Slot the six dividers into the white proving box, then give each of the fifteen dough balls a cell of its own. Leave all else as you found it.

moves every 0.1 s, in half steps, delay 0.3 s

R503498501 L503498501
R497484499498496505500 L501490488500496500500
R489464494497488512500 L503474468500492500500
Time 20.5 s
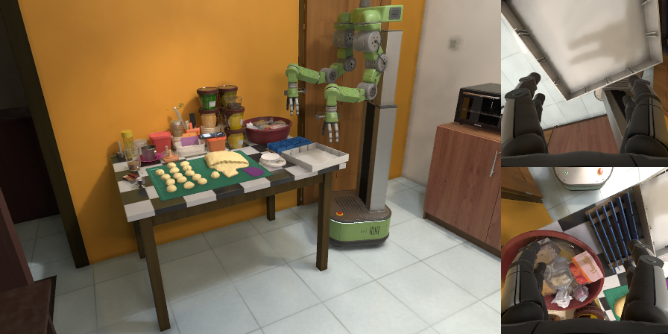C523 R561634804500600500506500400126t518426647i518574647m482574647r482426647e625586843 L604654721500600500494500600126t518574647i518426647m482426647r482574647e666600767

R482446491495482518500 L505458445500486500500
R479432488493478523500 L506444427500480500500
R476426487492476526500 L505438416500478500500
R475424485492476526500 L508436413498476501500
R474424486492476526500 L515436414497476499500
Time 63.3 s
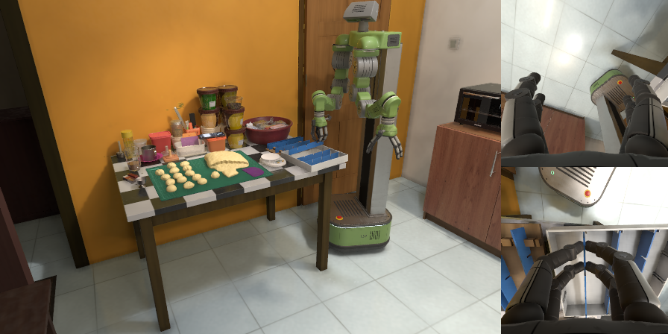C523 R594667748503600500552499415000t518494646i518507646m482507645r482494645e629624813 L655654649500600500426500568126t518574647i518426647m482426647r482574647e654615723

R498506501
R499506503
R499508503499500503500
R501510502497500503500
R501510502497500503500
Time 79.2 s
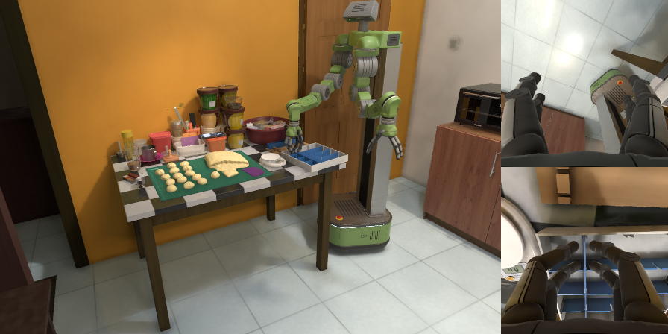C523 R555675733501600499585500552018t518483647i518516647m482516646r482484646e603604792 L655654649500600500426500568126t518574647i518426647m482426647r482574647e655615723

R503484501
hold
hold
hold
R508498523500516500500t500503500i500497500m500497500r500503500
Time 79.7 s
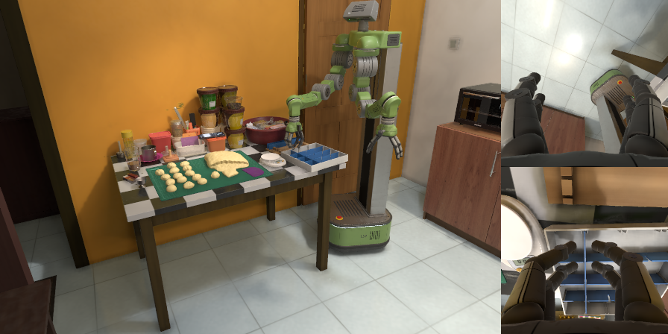C523 R555669733500600499585500552022t518481647i518519647m482519646r482481647e604603793 L655654649500600500426500568126t518574647i518426647m482426647r482574647e655615723

R513498542500530500500t500505500i500495500m500495500r500505500
R515498552500536500500t500505500i500495500
R515498552500536500500t500505500i500495500m500495500r500505500
R516500550500536500500t500504500i500495500m500495500r500505500
R515500546502536499500t500505498i500492497m500493497r500508497
R515498546502538499500t500502500i500498500m500498500r500502500
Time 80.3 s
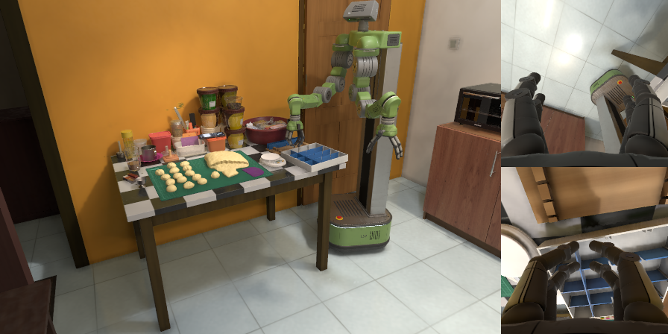C523 R557669741500600498594501533013t518486647i518514647m482515647r482485647e607609799 L655654649500600500426500568126t518574647i518426647m482426647r482574647e655615723

R515498546502536499500t500505498i500493497m500493497r500507497
R516500548500536500500t500509496i500487494m500487494r500513494
R516500548500536500500t500499501i500502501m500501501r500499501
R516500550502538499500
R514498549502536499500
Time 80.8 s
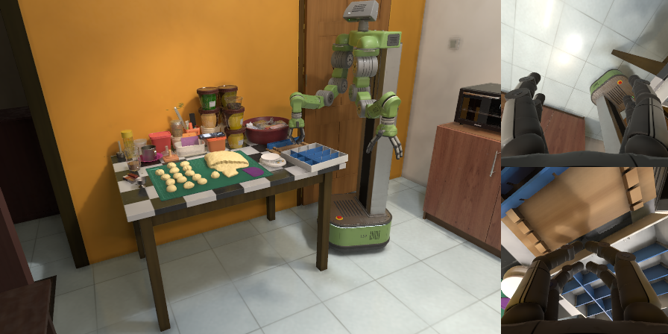C523 R561669753499600499600501500000t518492645i518507645m482508645r482492645e613616809 L655654649500600500426500568126t518574647i518426647m482426647r482574647e655615723

R514498549500536500500
R516500548500536500500
R516500550502536499500r500499500
R516500548502536499500
R514498549500538500500
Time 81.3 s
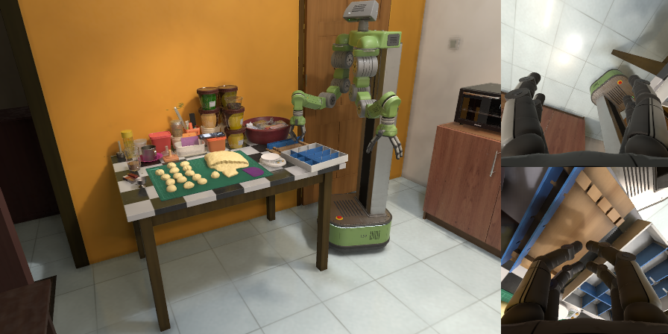C523 R564669766499600499594501465004t518490647i518510647m482510646r482490646e619622818 L655654649500600500426500568126t518574647i518426647m482426647r482574647e655615723

R514500549500538500500
R515500546501536497500
R515500546501536497500
R516498548500536500500
R516498550500536500500
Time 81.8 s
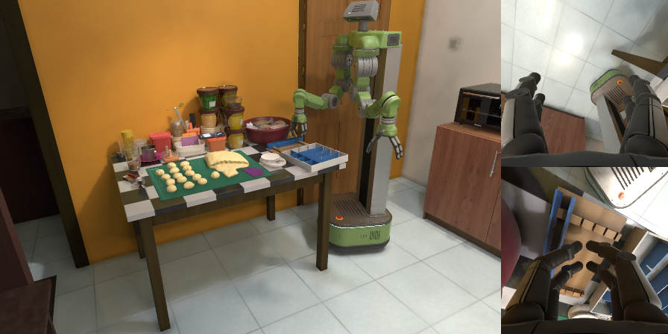C523 R568669779498600499576501436004t518490647i518510647m482510646r482490646e625626827 L655654649500600500426500568126t518574647i518426647m482426647r482574647e655615722

R515500546502532499500
R512500541502528499500
R507500525500518500500
R504500509500506500500
hold
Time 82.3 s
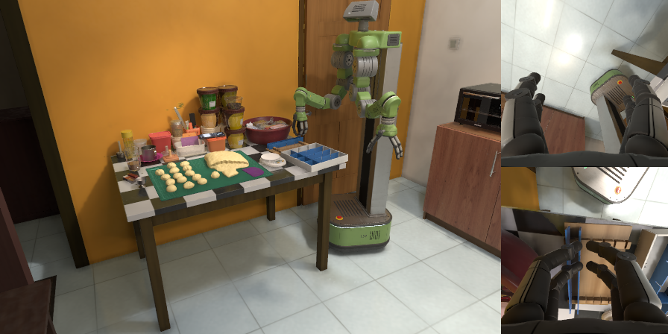C523 R571669791499600500552500415004t518490647i518510647m482510646r482490646e632628834 L655654649500600500426500568126t518574647i518426647m482426647r482574647e654615722

hold
R498506501
R498512501
R498516501
R498514501
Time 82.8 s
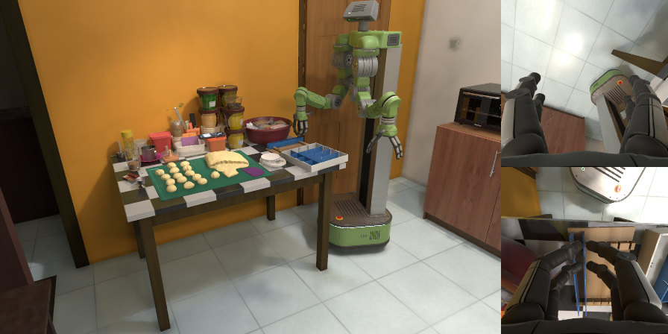C523 R572669793499600500548500412004t518490647i518510647m482510646r482490646e633629835 L655654649500600500426500568126t518574647i518426647m482426647r482574647e655615722

R497514499
R497514499
R498514501
R498512501
R500510500
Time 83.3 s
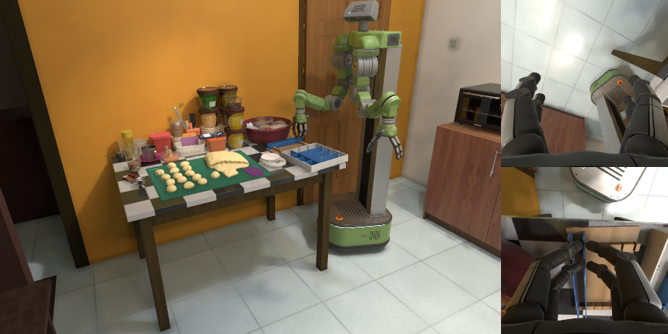C523 R571673792499600500548500412004t518490647i518510647m482510646r482490646e633631835 L655654649500600500426500568126t518574647i518426647m482426647r482574647e654615722

R500506500
R501502502
hold
hold
R501500502t500505500i500495500m500496500r500504500
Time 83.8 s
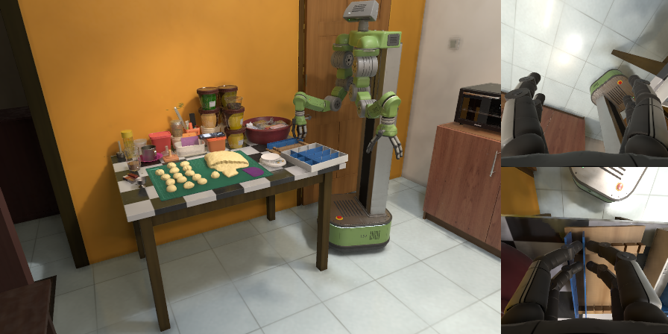C523 R570676792499600500548500412004t518490647i518510647m482510646r482490646e632632835 L655654649500600500426500568126t518574647i518426647m482426647r482574647e654615722

hold
Rt500505500i500495500m500495500r500504500
Rt500504498i500495497m500495498r500504498
Rt500511494i500484492m500485492r500515493
Rt500518489i500474484m500475485r500524486
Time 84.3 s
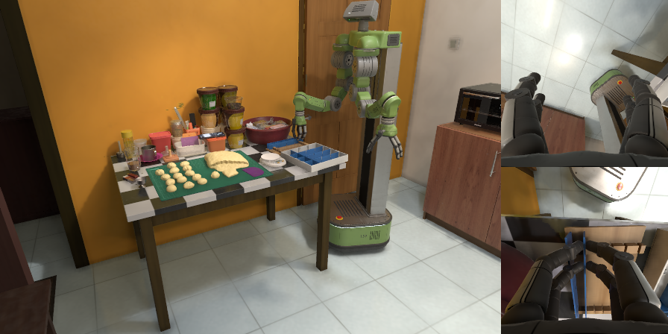C523 R570676792499600500548500412000t518492647i518509647m482508647r482492647e633632835 L655654649500600500426500568126t518574647i518426647m482426647r482574647e654615722

Rt500520488i500471483m500472483r500527484
Ri500472483m500473484
hold
hold
hold
hold
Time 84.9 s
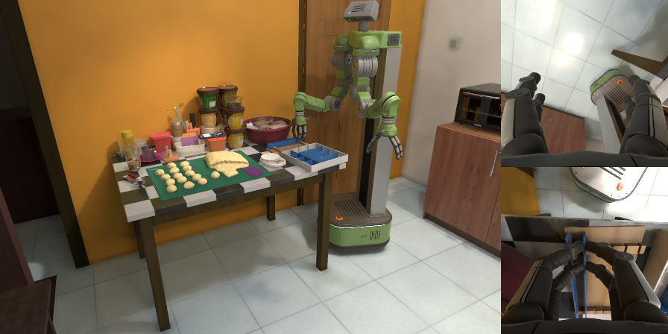C523 R570676792499600500548500412000t518494646i518507646m482507646r482494646e633632835 L655654649500600500426500568126t518574647i518426647m482426647r482574647e654615722

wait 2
R501492502
R501476502
R501462502
R503454501
R502454495
R502460479
R500474456500498500500
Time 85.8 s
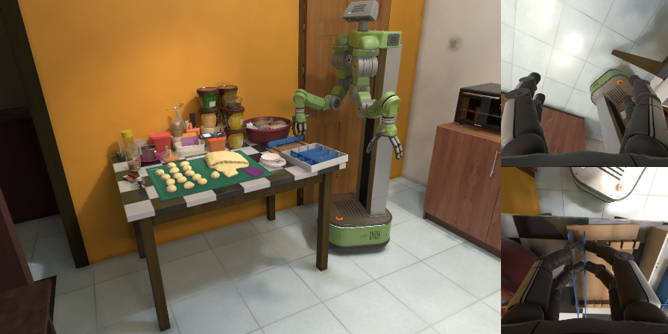C523 R570671792499600500548500412000t518494646i518507646m482507646r482494646e632630835 L655654649500600500426500568126t518574647i518426647m482426647r482574647e654615722

R498490433500494500500
R499500430500486500500
R498500448500474500500
R499500465498464501500
R501500473498460501500
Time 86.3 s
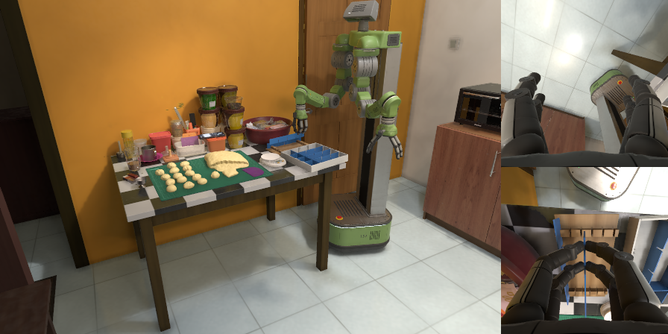C523 R570664781499600500551501414000t518494646i518507646m482507646r482494646e628626829 L655654649500600500426500568126t518574647i518426647m482426647r482574647e654615722

R503498472498460501500
R502498471498462501500
R501500469498462501500
R499500470498462501500
R500500471500460500500
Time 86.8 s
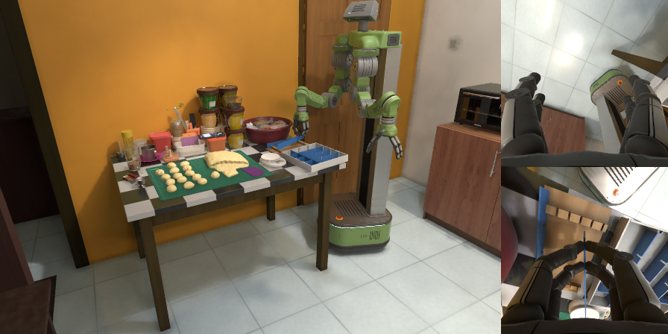C523 R570664771499600500576501435000t518494646i518507646m482507646r482494646e624624823 L655654649500600500426500568126t518574647i518426647m482426647r482574647e654615723

R501500473500460500500
R500498471498462501500
R502498471498462501500
R503498472498462501500
R501498473498462501500
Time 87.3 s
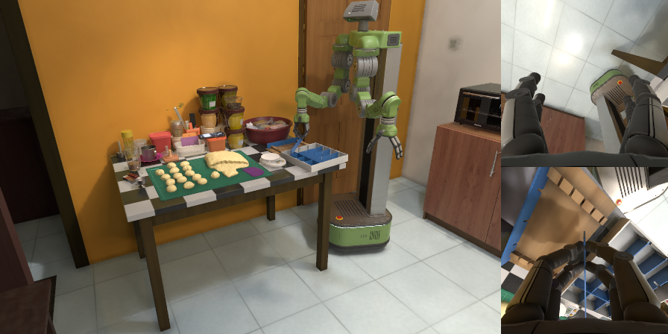C523 R570665762500600500594500467000t518494646i518507646m482507646r482494646e621621818 L655654649500600500426500568126t518574647i518426647m482426647r482574647e655615723

R500500471500462500500
R502500471500462500500
R499498470498462501500
R501498469498462501500
R501500469498460501500
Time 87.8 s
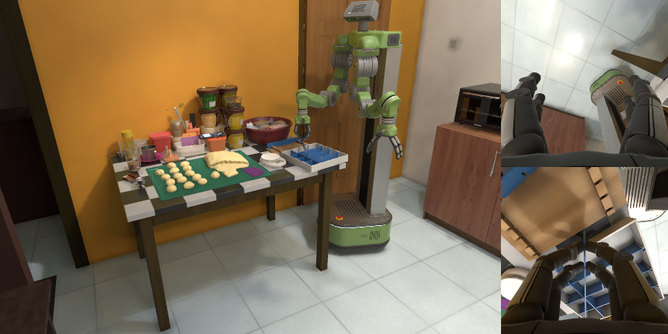C523 R569665754500600500600500502000t518494646i518507646m482507646r482494646e619618812 L655654649500600500426500568126t518574647i518426647m482426647r482574647e654615723

R502500471498462501500
R501500473500464500500
R501498473498464501500
R502498479498472501500
hold
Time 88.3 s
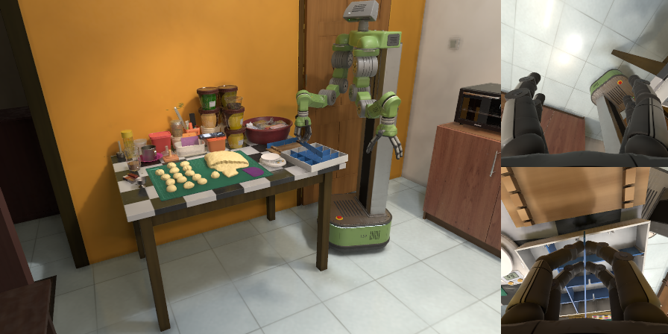C523 R569665745500600499593500538000t518494646i518507646m482507646r482494646e617615806 L655654649500600500426500568126t518574647i518426647m482426647r482574647e655615723

hold
hold
R501498502
R500498500500500500500
R500498500503498501500
